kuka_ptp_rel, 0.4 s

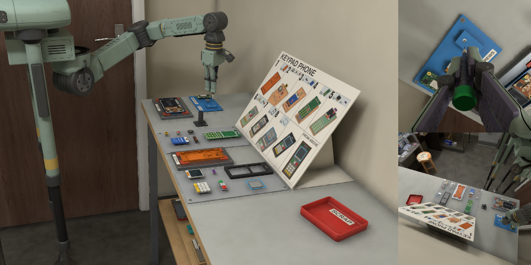R joints -32 107 76 92 72 103 -3, 715 -143 937, 0 0 -100, -87 -49 0, 6. Torso joints 558. Base. Camera 32 -1436 1420, 40 81 -42, 90 -43 3

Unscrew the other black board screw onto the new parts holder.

PTP_REL {A1 -0.32, A2 -0.04, A3 -1.28, A4 0.72, A5 -0.25, A6 1.03, A7 5.90}
GRIP(0.4)
